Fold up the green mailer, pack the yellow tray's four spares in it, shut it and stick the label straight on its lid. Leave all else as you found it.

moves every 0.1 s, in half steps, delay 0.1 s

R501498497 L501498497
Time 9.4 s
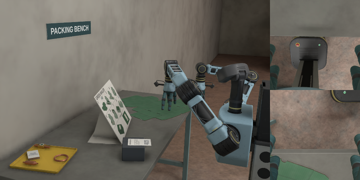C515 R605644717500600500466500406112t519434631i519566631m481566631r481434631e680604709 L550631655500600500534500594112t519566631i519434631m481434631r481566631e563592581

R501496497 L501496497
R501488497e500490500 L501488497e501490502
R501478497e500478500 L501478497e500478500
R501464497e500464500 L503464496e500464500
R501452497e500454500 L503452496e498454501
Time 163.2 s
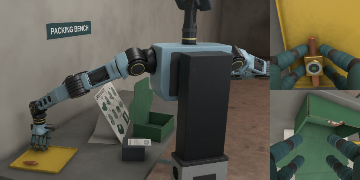C515 R579632688426567495505498400035t519474631i519526631m481525631r481475631e669576635 L383675604500600500477500403015t519512631i519482631m481478631r481521631e439584567

L502496499t500496500
L502482499t500496500
L501462497t500495500
L501432497t500498499i500504499m500505499r500496499
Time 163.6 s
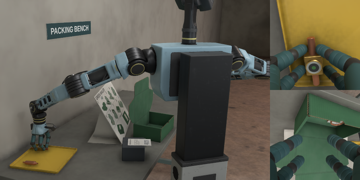C515 R579632688426567495505498400035t519474631i519526631m481525631r481475631e669576635 L383674604500600500477500403010t519508631i519481631m481478631r481521631e439583567

L503404496t500493496i500514495m500515495r500485495
L504384498t500498500i500504500m500505500r500495500
L504382498i500502501m500503501r500498501
L504410498i500500502m500500502r500500502
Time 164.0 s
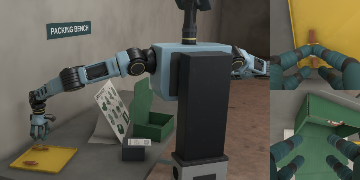C515 R579632688426567495505498400035t519474631i519526631m481525631r481475631e669576635 L382660604499600500477500403000t519503630i519488629m481486630r481513630e436575559

Li500502501m500503501r500497501
Li500504500m500504500r500496500
Li500504500m500505500r500495500
Li500504500m500505500r500495500
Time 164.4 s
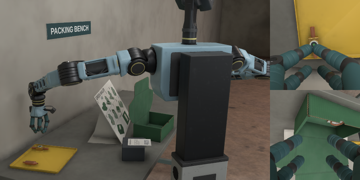C515 R579632688426567495505498400035t519474631i519526631m481525631r481475631e669576635 L383651604500600500477500403000t519504631i519489631m481488631r481511631e435568555

Li500505500m500505500r500496500
L502500499500498500500t500509500i500497500m500496500r500504500
L501514502500490500500t500516500i500484500m500483500r500518500
L500530504500484500500t500520500i500483500m500482500r500518500
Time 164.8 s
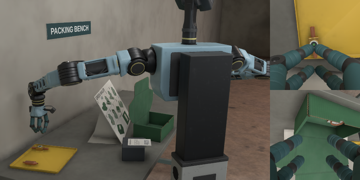C515 R579632688426567495505498400035t519474631i519526631m481525631r481475631e669576635 L383651604500600500477500403003t519509631i519490631m481490631r481510631e435568555

L500542504500484500500
L501546502
L502546499r500503500
L504546498
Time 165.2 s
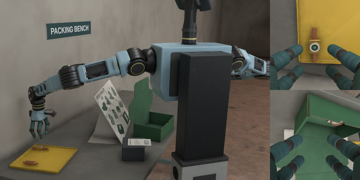C515 R579632688426567495505498400035t519474631i519526631m481525631r481475631e669576635 L382658605500600500485500401035t519526631i519474632m481474631r481526631e435572558

L502544499
L502542499
L502538499
L503536496
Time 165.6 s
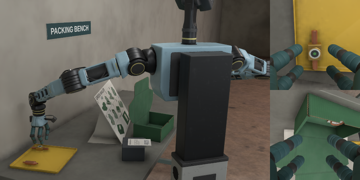C515 R579632688426567495505498400035t519474631i519526631m481525631r481475631e669576635 L382665605500600500485500401036t519526631i519474632m481474631r481526631e437577561

L503532496
L503528496
L502526499
L502524499
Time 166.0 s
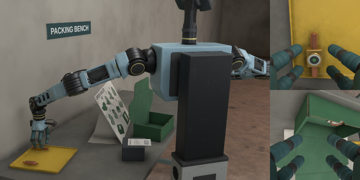C515 R579632688426567495505498400035t519474631i519526631m481525631r481475631e669576635 L382670604500600500485500401036t519526631i519474632m481474631r481526631e438581564

L502524499
L502520499
L502514499
hold
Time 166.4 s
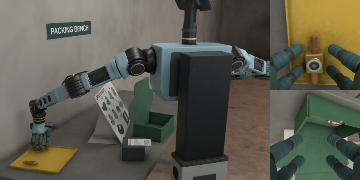C515 R579632688426567495505498400035t519474631i519526631m481525631r481475631e669576635 L382674605500600500485500401036t519526631i519474632m481474631r481526631e439584567

hold
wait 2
Lt500495500i500506500m500505500r500495500
hold
L502500499t500495500i500506500m500505500r500495500
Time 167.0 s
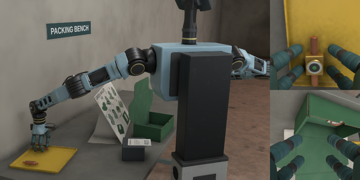C515 R579632688426567495505498400035t519474631i519526631m481525631r481475631e669576635 L382675605500600500485500401034t519525631i519475632m481474631r481526631e440584568

Lt500495500i500506500m500505500r500495500
Lt500495500i500506500m500505500r500495500
Lt500495500i500506500m500501500r500499500
Lt500495500i500506500r500501500
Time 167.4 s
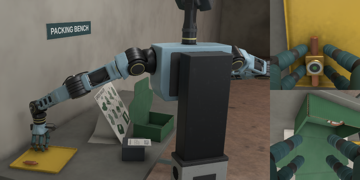C515 R579632688426567495505498400035t519474631i519526631m481525631r481475631e669576635 L382675605500600500485500401020t519518631i519482632m481480631r481521631e440585568

Lt500495500i500506500
Lt500495500i500506500
Lt500495500i500506500r500499500
Lt500497498i500507497m500506498r500493498
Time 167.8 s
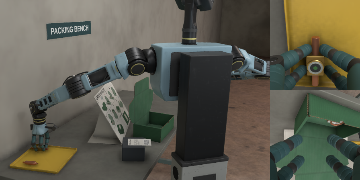C515 R579632688426567495505498400035t519474631i519526631m481525631r481475631e669576635 L382675605500600500485500401009t519513631i519488632m481479631r481522632e440585568

Lt500491495i500515492m500515494r500483494
Lt500486492i500524486m500523490r500476490
Lt500485493i500524487m500524490r500475490
hold
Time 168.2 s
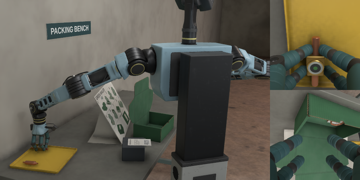C515 R579632688426567495505498400035t519474631i519526631m481525631r481475631e669576635 L382675605500600500485500401005t519511630i519490631m481482630r481519631e440585568

Lr500476490
Li500523487
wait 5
L501484497
L502466499
L501434497e479452459
L502406499e474434450
L504382498
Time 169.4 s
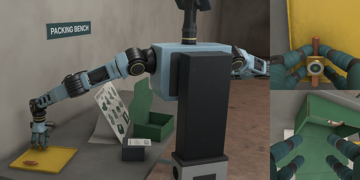C515 R579632688426567495505498400035t519474631i519526631m481525631r481475631e669576635 L382671605500600500485500401005t519511630i519490631m481482630r481519631e438582565

L505378497
L504406498
L504444498
hold
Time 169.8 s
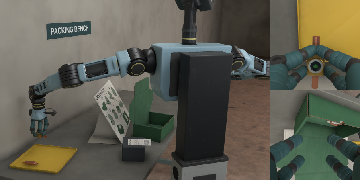C515 R579632688426567495505498400035t519474631i519526631m481525631r481475631e669576635 L382654605499600500485500401000t519507628i519496629m481482630r481520631e435570557

hold
hold
hold
L546496494500502500500
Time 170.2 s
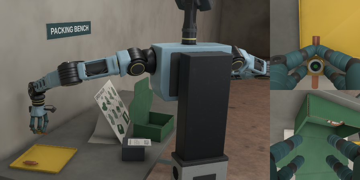C515 R579632688426567495505498400035t519474631i519526631m481525631r481475631e669576635 L382651605500600500485500401000t519507628i519496629m481482630r481520631e435568556

L593496487
L632496480500504500500
L651496477499504498500
L658496478499506498500
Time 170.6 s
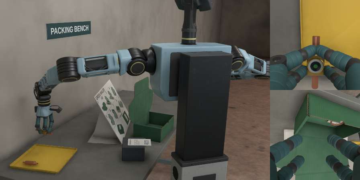C515 R579632688426567495505498400035t519474631i519526631m481525631r481475631e669576635 L392651604499600500484500401000t519507628i519496629m481482630r481520631e434560550

L658498478
L658498478500506496500
L657498480500506496500
L656496483
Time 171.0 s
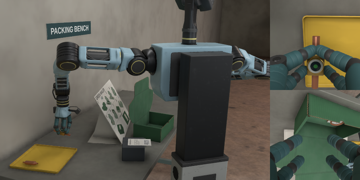C515 R579632688426567495505498400035t519474631i519526631m481525631r481475631e669576635 L416651601498600500481499402000t519507628i519496629m481482630r481520631e436547545

L656496488501506497500
L656496495
L656496504501506497500
L655496511501506497500
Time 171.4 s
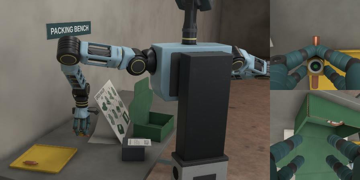C515 R579632688426567495505498400035t519474631i519526631m481525631r481475631e669576635 L440651599499600500478499403000t519507628i519496629m481482630r481520631e437542545

L652496517499506498500
L649496525500506500500
L646494536502506499500
L643494544502506499500
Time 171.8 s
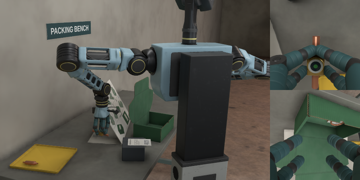C515 R579632688426567495505498400035t519474631i519526631m481525631r481475631e669576635 L464650602500600499474499403000t519507628i519496629m481482630r481520631e435551547

L640494555e519666562
L637494563502504499500
L635494571502506499500
L628494579502506499500
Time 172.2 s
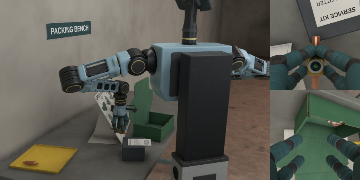C515 R579632688426567495505498400035t519474631i519526631m481525631r481475631e669576635 L486650610500600499472499404000t519507628i519496629m481482630r481520631e437576555

L624492586500506500500
L617492594500506500500
L614490600502506499500
L606490607502508499500
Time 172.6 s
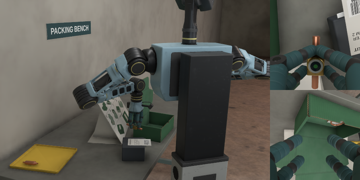C515 R579632688426567495505498400035t519474631i519526631m481525631r481475631e669576635 L506649623500600499469499405000t519507628i519496629m481482630r481520631e449598573

L601488610
L593488616502506499500
L587488622502506499500
L578488626502506499500
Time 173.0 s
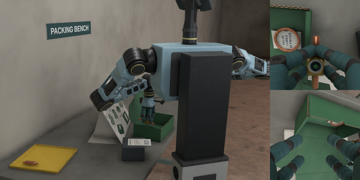C515 R579632688426567495505498400035t519474631i519526631m481525631r481475631e669576635 L522648641500600499466499406000t519507628i519496629m481482630r481520631e465606593

L571488630504506498500
L564488634504506498500
L557492633504506498500
L547514620504506498500
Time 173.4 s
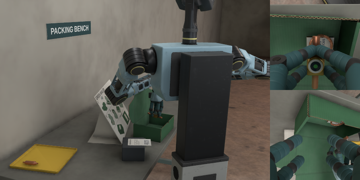C515 R579632688426567495505498400035t519474631i519526631m481525631r481475631e669576635 L534646662499600499463498407000t519507628i519496629m481482630r481520631e481602609

L539542599
L525576564
L511600533504502498500
L501614511
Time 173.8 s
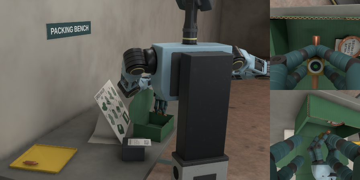C515 R579632688426567495505498400035t519474631i519526631m481525631r481475631e669575635 L542651679500600498461498408000t519507628i519496629m481482630r481520631e495596619

L496616502
L495598498
L495574496
L496544497
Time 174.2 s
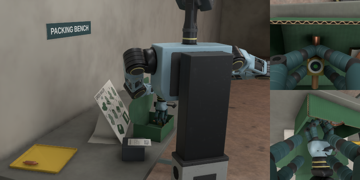C515 R579632688426567495505498400035t519474631i519526631m481525631r481475631e669575635 L542669681500600499460499408000t519507628i519496629m481482630r481520631e502598618

L496520497
hold
Li500517491
hold
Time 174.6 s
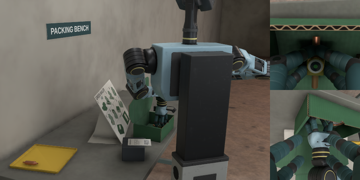C515 R579632688426567495505498400035t519474631i519526631m481525631r481475631e669575635 L542674681500600500460500408000t519507628i519496628m481482631r481520631e504598617

hold
L496504497t500495498i500509496m500512496r500487496
L496506497t499500500i500500499m500501500r500501500
L498508496t500502500i500498500m500498500r500502500
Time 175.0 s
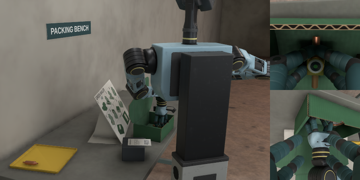C515 R579632688426567495505498400035t519474631i519526631m481525631r481475631e669576635 L542674681501600500460500408000t519507628i519496629m481481631r481520631e504598617

L498508496t500504500i500496500m500496500r500504500
Lt500515501i500485501m500490499r500509499
L498496496t500528503i500471502m500479500r500521500
L498450496t500531501i500469501m500485500r500515500
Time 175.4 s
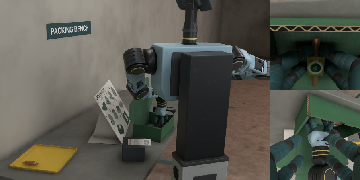C515 R579632688426567495505498400035t519474631i519526631m481525631r481475631e669576635 L542675681500600500460500408014t519517629i519486630m481475631r481527631e505598617

L498400496t500516501i500481501m500492500r500506500e455488510
L496364497t500504500i500493500m500499500e448478516
L495352491t500498501
L489368465498498501500
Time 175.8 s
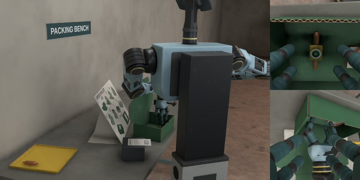C515 R579632688426567495505498400035t519474631i519526631m481525631r481475631e669575635 L542661681500600500460500408058t519538631i519463631m481463631r481537631e499597618

L482394432
L472436395498496501500
L465472369498494501500
L456498356498494501500
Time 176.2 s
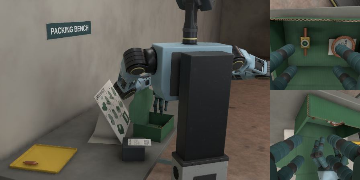C515 R579632688426567495505498400035t519474631i519526631m481525631r481475631e669575635 L540645671500600501461501408057t519537631i519463631m481464631r481537631e489598616

L449508353498494501500
L439512354498494501500
L430512358496494502500
L419514364496494500500
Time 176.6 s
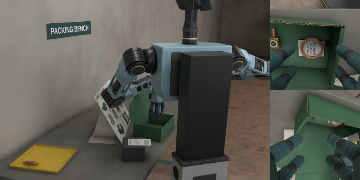C515 R579632688426567495505498400035t519474631i519526631m481525631r481475631e669575635 L532646649500600501465501407057t519537631i519463631m481464631r481537631e475605602

L408512372496492500500
L398512380e394470384
L389510389498492501500
L381508398
